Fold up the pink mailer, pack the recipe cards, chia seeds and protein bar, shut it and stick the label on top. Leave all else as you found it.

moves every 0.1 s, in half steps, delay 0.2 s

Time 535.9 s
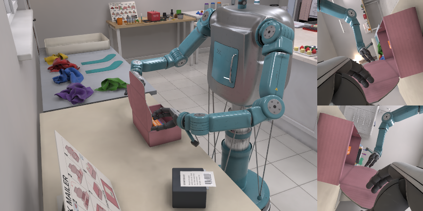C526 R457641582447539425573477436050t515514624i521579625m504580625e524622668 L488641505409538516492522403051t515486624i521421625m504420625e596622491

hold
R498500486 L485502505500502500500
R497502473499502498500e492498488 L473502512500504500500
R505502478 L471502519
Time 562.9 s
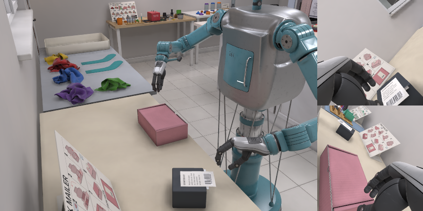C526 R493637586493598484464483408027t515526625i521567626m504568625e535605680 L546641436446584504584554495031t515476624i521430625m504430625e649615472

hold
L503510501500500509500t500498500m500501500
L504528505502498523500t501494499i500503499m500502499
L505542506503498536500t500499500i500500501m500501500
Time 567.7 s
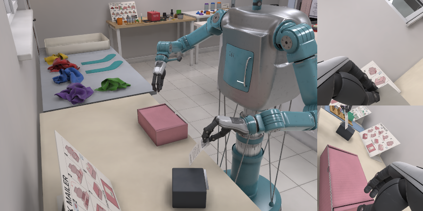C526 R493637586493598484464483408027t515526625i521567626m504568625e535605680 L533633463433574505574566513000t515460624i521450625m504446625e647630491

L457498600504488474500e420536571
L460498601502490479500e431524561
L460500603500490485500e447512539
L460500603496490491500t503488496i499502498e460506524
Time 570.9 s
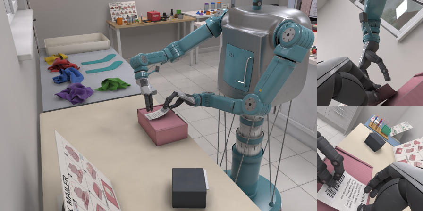C526 R482649553508600501513500401027t515526625i521567626m504568625e516604633 L501651559419550470547587518000t516460624i520450625m505447625e596633521

R508524503
R517514510
R526514515
R529514516t503500500
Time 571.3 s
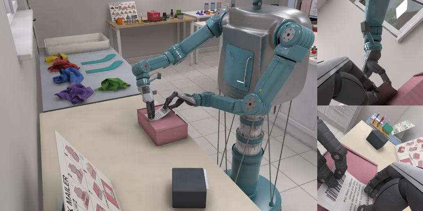C526 R484655550506600500513499401026t513526625i521567626m504567625e518606629 L501651559419550470547587518000t516460624i520449626m505448625e596633521

R521512513m500502501
Rt506499500 Li500503498m500501499
Rt507498500
Rt507497500
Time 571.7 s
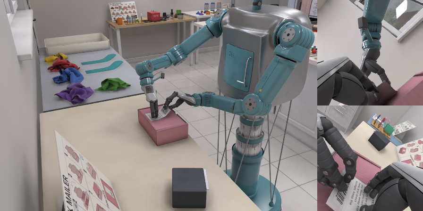C526 R487655552506600500513499401024t511528624i521567626m504567625e519609633 L502651559419550470547586518000t515460624i520449626m505448625e596633521

Rt507497501
Rt507497501m501502501 L497498499t499494498i500501500
L496496500t500499500i500499500e489496496
Rt506496502m500502502 L495494498t500501500m500499500e489494494
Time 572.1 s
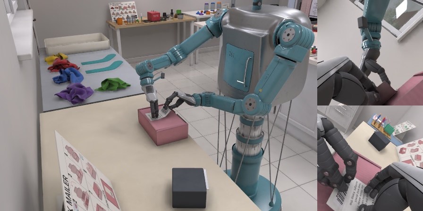C526 R487655552506600500513499401024t514528623i521567626m504567625e519609633 L502651559419550470547586518000t515461624i520450626m505448624e596633521

L495492498t500502500i500499500m500498500e491496495
Rm500503502 L496492500t500501499i500496501m500497500
Rt502497501 L497494499t500500499i500491502m500496500
Rt501497501 L498494501t500500499i500492501m500495501
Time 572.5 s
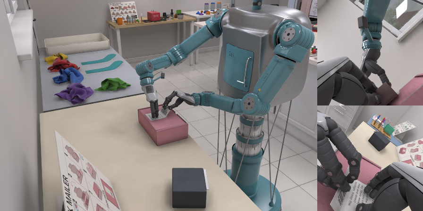C526 R488655552506600500513499401025t518526625i521567626m504566625e519609633 L501650559419550470547586518002t515466625i520450625m505447624e595632520

Rt500498500m500504502 L500496500t500504498i500486500m500490501
Rt499498500 Lt500506498i500486500m500490501
Rt498498500m500505502 Lt500505498i501490499m500494500
Rt497498500 Li501495499
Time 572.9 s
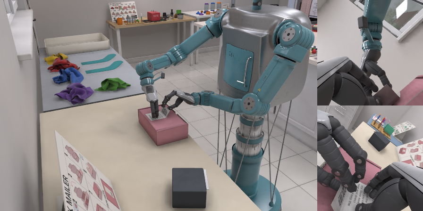C526 R488655552506600500513499401026t519526625i521567626m504566625e519609634 L500649559419550470547586518017t515472625i520441627m505439625e594632520

Lm500499500
Rt497499500m500505502 L505500502
Rm500506502 L514500507t500498500
Rt497500499 L522500510t500497500
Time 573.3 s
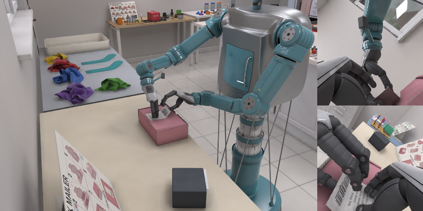C526 R488655552506600499513499401027t517525625i521567626m504566625e519609634 L500649559419550470547587518027t515477623i521434626m505435625e594632520

Rt497500500 L525498513t500495500
L528496514t501494500
R497512503502500499500t497500500m499507503 L529496516t501493500
R497512503 L524498514t501493499
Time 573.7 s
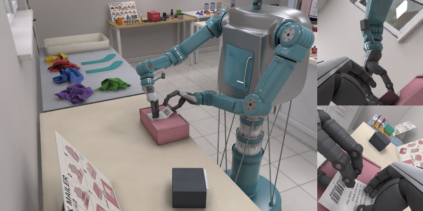C526 R488655552507600500513499401026t516525624i521567626m505566625e519609634 L504649560419550470547587518029t514478625i521434625m505434625e596633520

Rt496500500 Lt501493499
Rm499507503 L507496506
Ri501501499
hold
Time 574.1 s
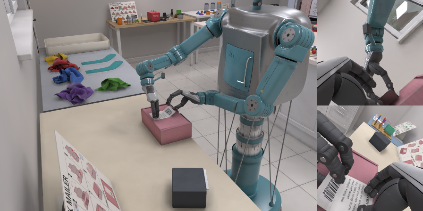C526 R488655552507600500513499401026t515526624i521567626m505566625e519609634 L507650561419550470547587517026t514475625i521434625m505434625e598634520

Rt498500500 L504498505t501497499
Rt499500500m499508503 L508502503
Ri499500501 L515502504t500502500
Rm498508503 L524502505
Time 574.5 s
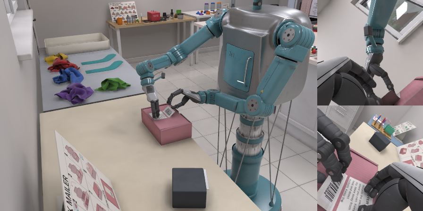C526 R488655552507600500513499401026t514526624i522568625m504567625e519609634 L508649562419550470547587518022t515471624i521434625m505434625e599634520

L533502505500498496500
Rt500501500 L552504508503498488500
R500512504t501500500 L569510507509496481500e542514492
R515514509502502504500 L566532501508496479500
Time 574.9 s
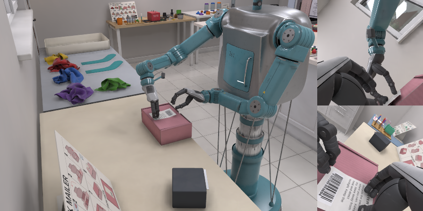C526 R488655552507600500514499401026t513526624i521568626m504567625e519609634 L514649563420552470549585518024t515472624i521434625m505434625e602635520

R530514513501502508500 L550556495507496482500
R543514518501500508500t501500500 L534576492506496484500
R548514518501500508500 L520578491507496486500
R548514518502502510500i501499499 L508552492
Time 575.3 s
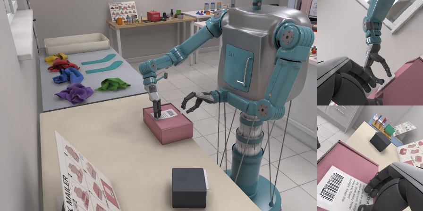C526 R491655553503600499513499401026t514527624i521568626m504568625e520610637 L527658563429564471559577524024t515472624i521434625m505434625e610638519

R554516518501500508500m500505503 L500528496i500504499m499499501
R563520518502498505500 L492522492499500494500i500509499
R568526520503498503500m503500503 Li500509499
R573530520505496502500m505494502 Li501510499
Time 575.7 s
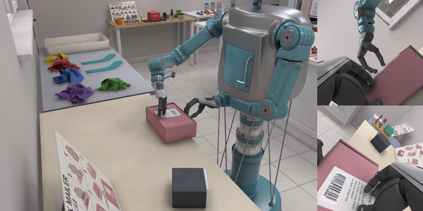C526 R497654556494600497511498401030t515527624i522567625m499576626e523612644 L530664564430566472560575527026t515472624i521428626m504435625e613638520

R575530521508494499500t501495500i499505501m507495502 L485524487i501510499
R480494494496502502500t501497500i499503501m506492500 L497500499500500500500m500496502
Rm503496499 Li500515498
R461484491498502501500 Li500515497
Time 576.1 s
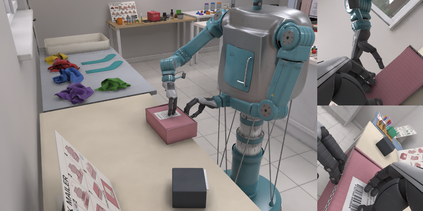C526 R507655558489599497511498401030t515526624i521568625m502573627e527616651 L530664563430566472560575527027t515473624i521426626m504435625e613638520

Rm500499498 Li500512497
hold
Li499512497m500499500
Rt500502500i500497500m500498500 L499506503
